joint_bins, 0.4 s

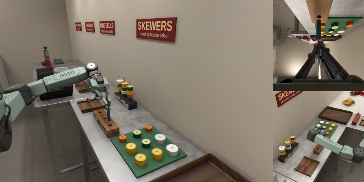R joints -82 86 78 87 29 94 -100, 649 138 152, -6 -91 -42, 100 -7 0, 2. Torso joints 586. Camera 359 -573 489, 50 79 -35, 84 -54 0

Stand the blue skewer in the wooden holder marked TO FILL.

128 125 130 133 129 123 127 1 128
